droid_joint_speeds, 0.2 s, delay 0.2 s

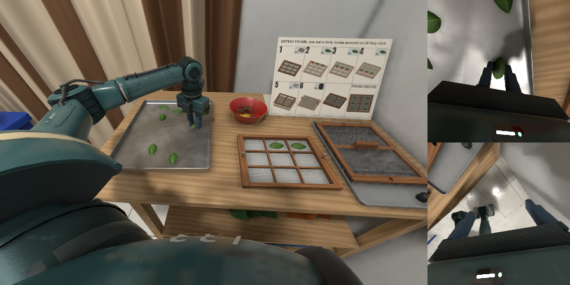R joints -27 125 24 106 118 -75 27, 418 -360 129, 0 0 -100, 0 -100 0, 110. L joints 71 60 -69 89 81 -95 28, 489 373 18, 0 0 -100, 3 -100 0, 26. Torso joints 275. Base. Head 32 44. Camera 99 44 406, 61 38 -70, 53 -85 0

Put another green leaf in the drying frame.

[0.00, 0.00, 0.00, 0.00, 0.00, 0.00, 0.00, 0.00, 0.00, -0.01, 0.00, -0.02, 0.00, 0.00, -0.01, 0.74, 0.000, 0.000, 0.000, 0.00, 0.00, 0.00]
